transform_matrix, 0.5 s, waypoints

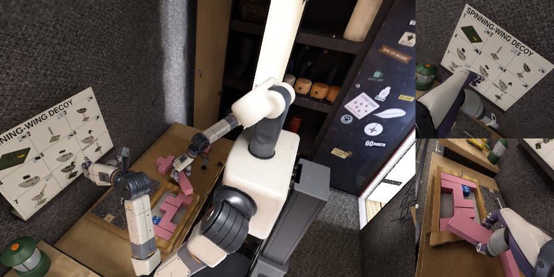R 406 -157 895, 0 0 -100, 61 80 0, 35, tips 15 20 124, 23 71 126, 7 71 125, -10 42 57, -22 42 51. L 559 135 1221, 60 -72 -36, -77 -64 -3, 96, tips 15 12 123, 21 -106 124, 4 -106 125, -13 -107 122, -28 -104 102. Base. Camera 16 535 1841, 27 -71 -65, -91 -41 7
right matrix: -0.795 0.606 -0.001 0.406 0.606 0.795 -0.001 -0.157 0.000 -0.001 -1.000 0.895; gripper: 0.035; thumb: 0.015 0.020 0.124; index: 0.023 0.071 0.126; middle: 0.007 0.071 0.125; ring: -0.010 0.042 0.057; little: -0.022 0.042 0.051
left matrix: 0.208 -0.772 0.601 0.559 -0.291 -0.635 -0.716 0.135 0.934 -0.025 -0.357 1.221; gripper: 0.096; thumb: 0.015 0.012 0.123; index: 0.021 -0.106 0.124; middle: 0.004 -0.106 0.125; ring: -0.013 -0.107 0.122; little: -0.028 -0.104 0.102
base: 0.000 0.000 0.000

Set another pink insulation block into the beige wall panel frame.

right matrix: -0.505 0.863 -0.001 0.382 0.863 0.505 0.003 -0.112 0.003 0.000 -1.000 0.895; gripper: 0.021; thumb: 0.016 0.036 0.121; index: 0.023 0.062 0.124; middle: 0.006 0.064 0.123; ring: -0.011 0.042 0.057; little: -0.021 0.041 0.051
left matrix: 0.209 -0.772 0.601 0.559 -0.290 -0.635 -0.716 0.135 0.934 -0.025 -0.357 1.221
